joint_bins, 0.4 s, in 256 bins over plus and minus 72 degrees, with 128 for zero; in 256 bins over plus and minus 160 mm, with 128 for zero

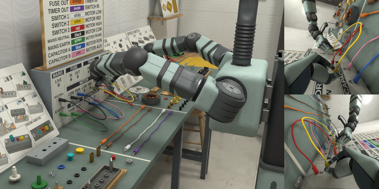R joints 112 38 42 59 -8 -49 -110, 669 -225 95, 47 20 -86, 3 97 25, 1, tips 12 30 104, 13 50 105, 5 37 56, -8 35 50. L joints 112 5 47 62 -3 -20 -92, 667 -80 110, 51 -20 -83, -4 97 -26, 1, tips 13 -29 104, 13 -50 105, 6 -37 55, -8 -35 49. Torso joints 658. Base. Camera -45 1185 566, 34 -88 -32, -93 -37 3

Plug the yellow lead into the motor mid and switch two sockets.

125 126 129 123 127 126 129 0 129 134 126 130 123 125 128 129 127 128 128 127 126 126 128 122 128 124 128 0 128 124 126 129 132 126 128 128 127 128 127 127 128 128 128 128
